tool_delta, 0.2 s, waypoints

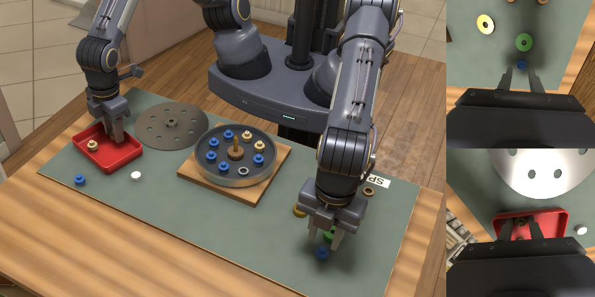R -273 789 891, 0 100 0, 69 0 -73, 35. L 185 752 548, 0 100 0, 86 0 -51, 35. Base. Camera 822, -1 69 73, 100 1 0

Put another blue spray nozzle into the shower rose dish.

R500500490500500499500 L500500500 B500500500
